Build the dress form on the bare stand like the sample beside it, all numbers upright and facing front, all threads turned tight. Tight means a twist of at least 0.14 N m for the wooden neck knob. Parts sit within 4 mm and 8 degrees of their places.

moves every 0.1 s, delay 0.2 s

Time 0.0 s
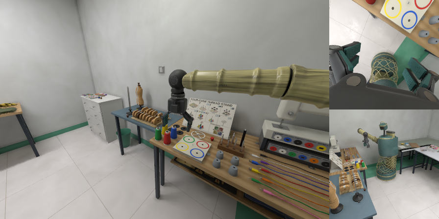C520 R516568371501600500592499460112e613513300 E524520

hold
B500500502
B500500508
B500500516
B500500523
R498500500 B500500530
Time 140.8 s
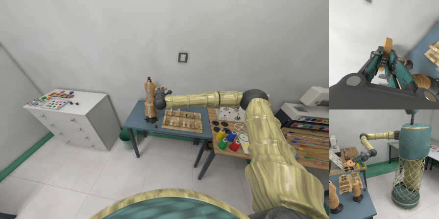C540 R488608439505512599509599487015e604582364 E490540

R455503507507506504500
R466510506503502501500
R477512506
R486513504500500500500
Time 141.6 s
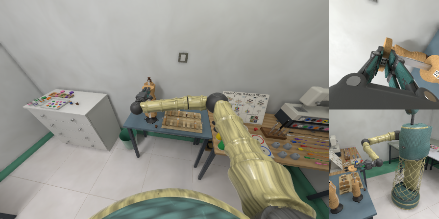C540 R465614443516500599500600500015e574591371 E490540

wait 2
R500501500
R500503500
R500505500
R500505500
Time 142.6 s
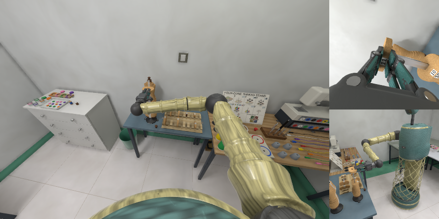C540 R465617443516500599500600500015e573593371 E490540

R500506500e501508499
R500505500e501508499
R500504500e500502500
hold
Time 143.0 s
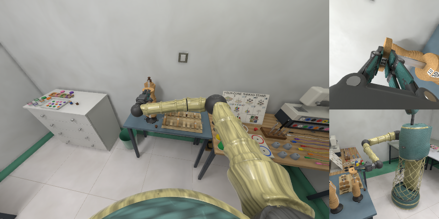C540 R465619443516500599500600500015e573595371 E490540

hold
hold
R500508499
R500518499
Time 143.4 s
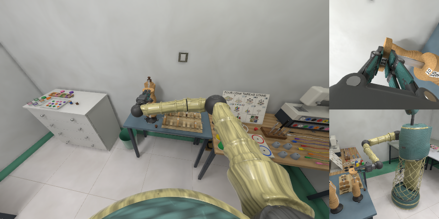C540 R465620443516500599500600500015e573594371 E490540

R500530500
R499538500
R499541499e495524496
R500538500
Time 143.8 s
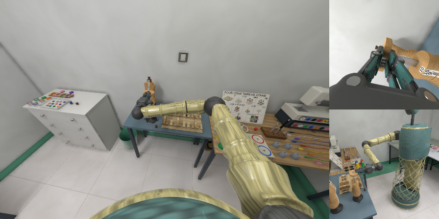C540 R465629443516500599500600500015e571600370 E490540

R501528500
R500518499500500500510
R500509499499500500507
hold
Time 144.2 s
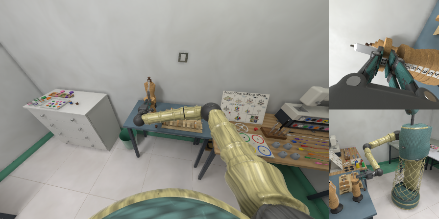C540 R465644443516500599500600500015e569608369 E490540

R500498500500500500500
hold
hold
R497501489
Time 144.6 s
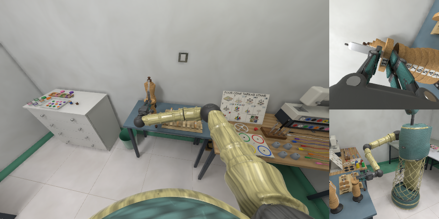C540 R465646443516500599500600500023e569608369 E490540

R498503478500500500506
R512499469497498498500
R529493469493495495500e543488496
R536494482486491490500e555479494
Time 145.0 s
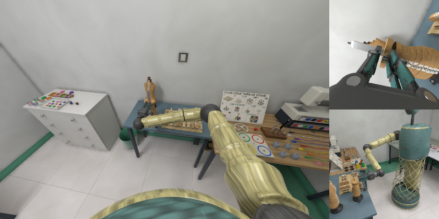C540 R467646435514502599501600498029e573608368 E490540

R534501495479487486500
R528505502476484484500
R524507503474483484500
R523508504474483485500
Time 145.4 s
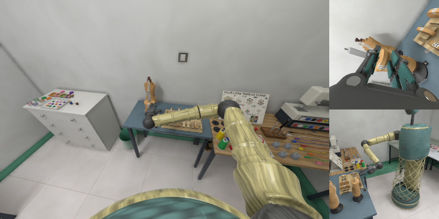C540 R480646431499527596523594473029e596595365 E490540

R522509505474482486500e532466489
R520511505474481486500e526467490
R519512505475480486500
R518512505475480487500
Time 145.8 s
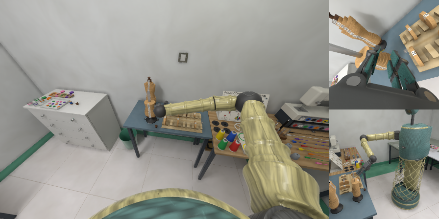C540 R490651433486563577553570452029e610580361 E490540

R516512506476480487500e500475499
R514513506477480487500e494485502
R513515506478479487500
R512516507478479487500
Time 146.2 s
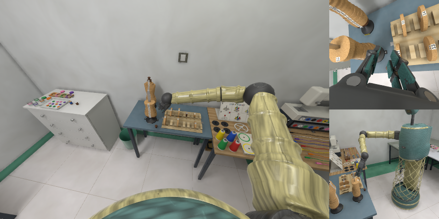C540 R497657435483588545579539453029e611569361 E490540

R512518507478479486500
R509525507480479487500
R507532509482481488500
R502532508489488492500
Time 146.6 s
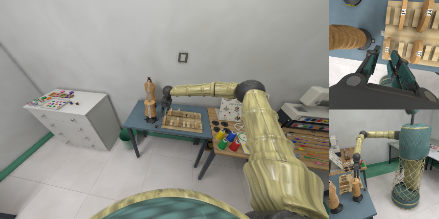C540 R502665438493599511596510474029e600571366 E490540

R495524506496495497500
R496513502
hold
hold
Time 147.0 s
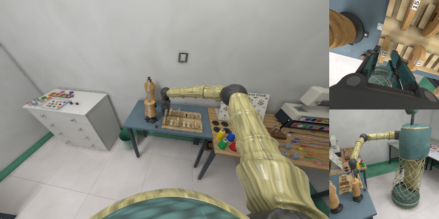C540 R502676441499600499599500484029e590577369 E490540

R499500500
hold
hold
R500505499
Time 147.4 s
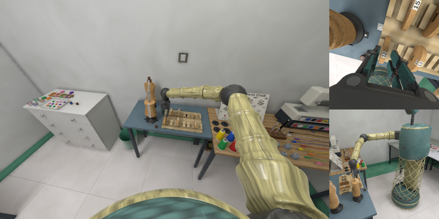C540 R502676441499600500599500484029e590577369 E490540

R500512499
R500519499
R500521500e498514500
R499517500e498514500
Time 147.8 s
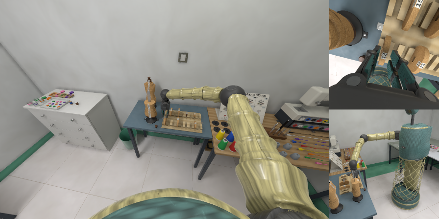C540 R502681441499600500599501484029e589580369 E490540

R499511499e497508501
R500504500
hold
hold
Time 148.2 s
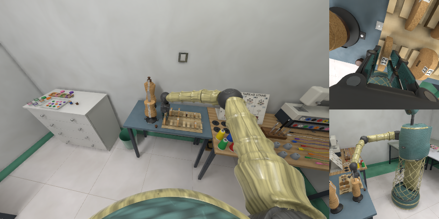C540 R502686441499600500599500484029e588584369 E490540

R500500500500500500471
hold
hold
R499499499
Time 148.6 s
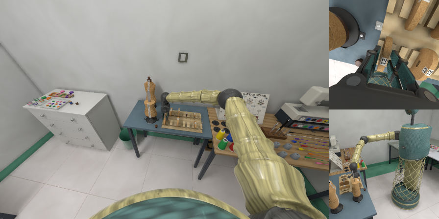C540 R502687441499600500599501484015e588584369 E490540

hold
hold
hold
R500488500
R500475500
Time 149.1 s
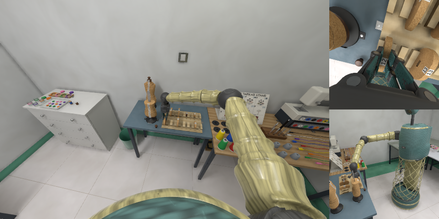C540 R502686441499600500599501484015e588584369 E490540

R500461500
R499452499501501500500
R498443499507506504500
R498441498513512509500
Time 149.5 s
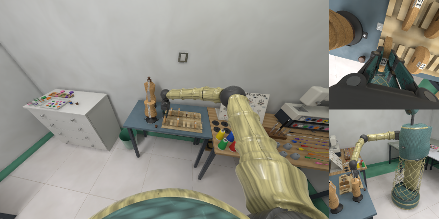C540 R502674441499600501599501484015e591575368 E490540

R499448498518516513500
R498459498520518515500e542483481
R496466498522519517500e538491482
R495468498522519517500e532496484
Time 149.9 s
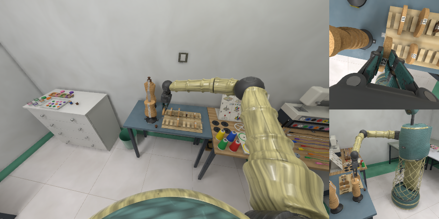C540 R501650441487596524592520467015e608563362 E490540

R493466497523519516500e525500487
R492467497523519516500e516507492
R491468497522520516500e511516496
R490469498523520516500
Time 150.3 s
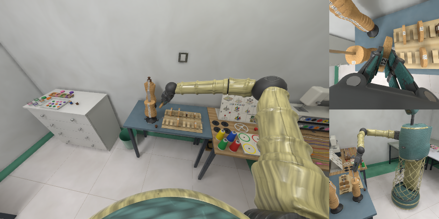C540 R499635439477577559571555456015e619562356 E490540

R488470499523520516500
R485470499523520516500
R481472499524520516500
R478474499524521515500
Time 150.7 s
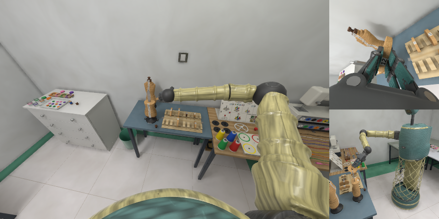C540 R494621438483547587541583462015e617571358 E490540

R472477501523521515500
R466481503522519515500
R460490504517515511500e435525520
R458499506511510507500e439523515
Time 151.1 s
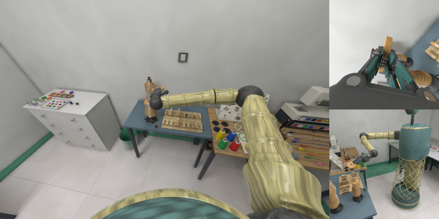C540 R484610438504514599510599486015e596579367 E490540

R465508506506505503500e454518509
R475512505e469509505
R485515503e483510502
R492512503e490507501
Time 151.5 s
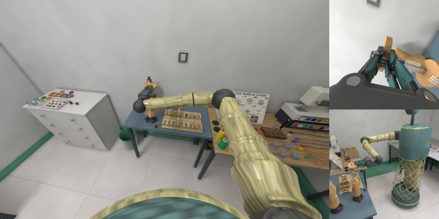C540 R468610441516500599499600500015e576587371 E490540

R496507502
hold
hold
hold
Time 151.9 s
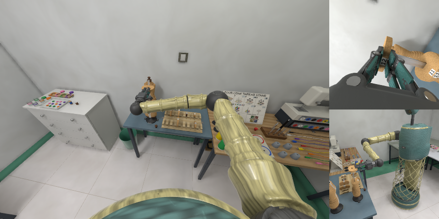C540 R465614442515500599500600500015e573588371 E490540

R500501500
R500502500
R500503500
R500504499
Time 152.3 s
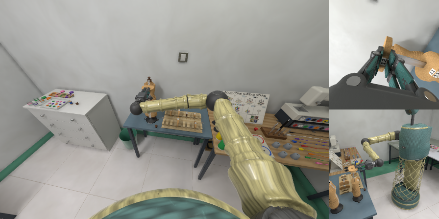C540 R465614442515500599500600500015e573588371 E490540

R500505499
R500505500
R500505500
R499505499
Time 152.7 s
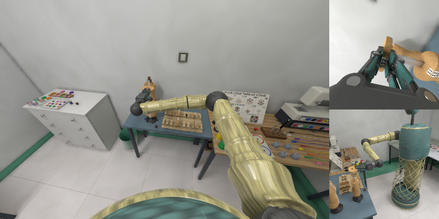C540 R465616442515500599500600500015e573589371 E490540

R499505499
R500506500
R500506500
R500505500
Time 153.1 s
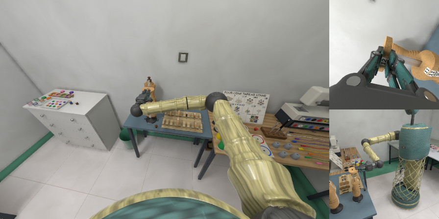C540 R465618442515500599500600500015e573591371 E490540

hold
hold
hold
R499506499
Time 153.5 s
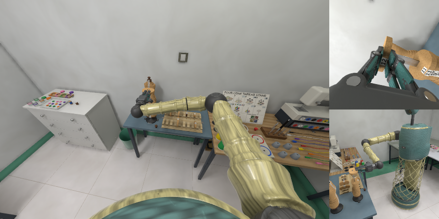C540 R465620442515500599500600500015e573591371 E490540

R499515500
R500526500
R500532500e495520498
R500534499e496523497
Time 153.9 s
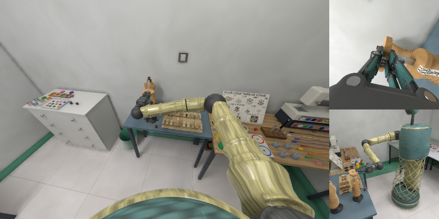C540 R465626442516500599500600500015e571594371 E490540

R500532499
R500524500
R500515500500500500510
R500507499499500500507
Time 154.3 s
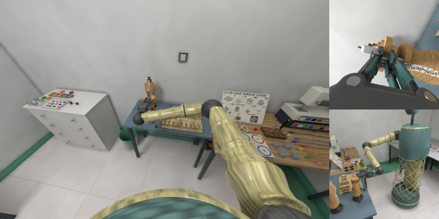C540 R465640442515500599500600500015e570602370 E490540

hold
R500499500500500500500
R500499500
hold
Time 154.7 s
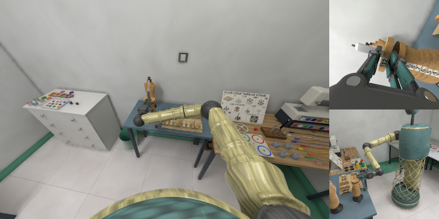C540 R465642442515500599500600500023e569603370 E490540

hold
R498502488
R499504476500500500506
R515499469498499498500
R535493470495498496500
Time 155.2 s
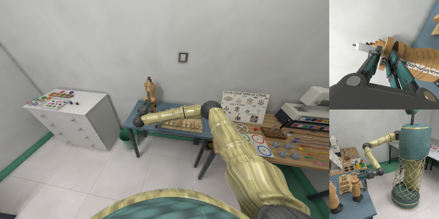C540 R465643437515500599500600500024e570604370 E490540

R548496482486494491500e560478492
R551503494477490486500e570470487
R546506501474487484500e567465484
R539509503472485485500e559464482
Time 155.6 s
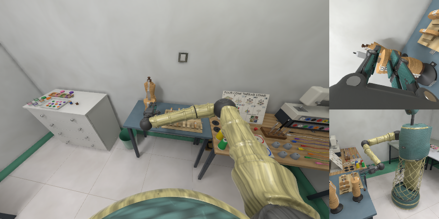C540 R482642429507519598514597481029e593595367 E490540

R535511503472484486500e551465481
R534511503472482486500e543465481
R532513504472481487500
R530513504473480488500
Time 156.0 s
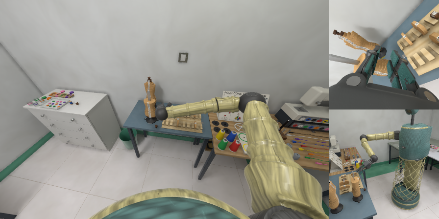C540 R499647430494556583544576452029e615580359 E490540

R528514504475479488500
R527514504476479489500e511478492
R525514504477479489500e502480497
R523514504478479489500e491479503
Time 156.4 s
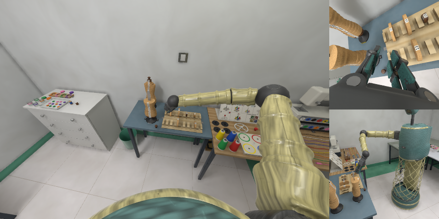C540 R511654432486584553572545447029e624568354 E490540

R523515505479478488500e487487506
R523517504480477488500e484498509
R527525504481478488500e481509512
R530534506483480489500
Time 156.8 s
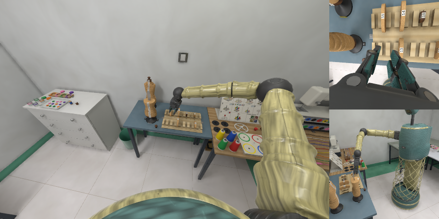C540 R522661434490598519592516465029e620563356 E490540

R526536506488486492500
R515530504495494496500
R506518501
R502506499
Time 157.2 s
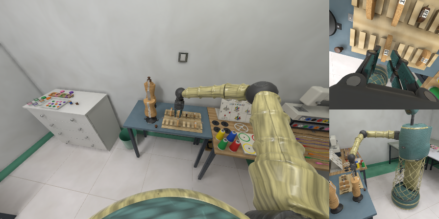C540 R532676436499600500599501484029e613570359 E490540

hold
hold
R499501500
R499506500
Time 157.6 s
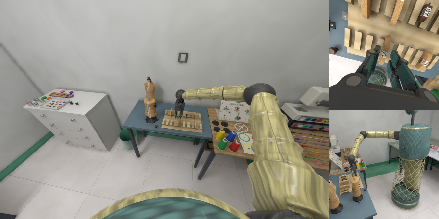C540 R533677436500600500599500484029e613571360 E490540

R500512499
R500518499
R499520500
R499516500500499500500
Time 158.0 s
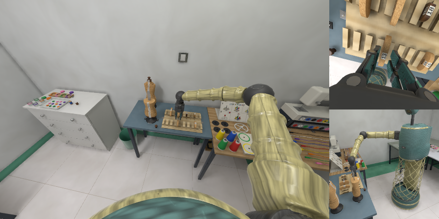C540 R533682436500600500599500484029e612573360 E490540

R500511500
R500505499500500500500
hold
hold
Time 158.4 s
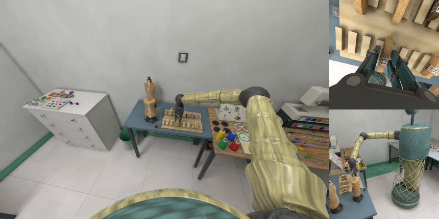C540 R533688436500600500599500484029e611576361 E490540

R499499500500500500471
hold
hold
R500500499
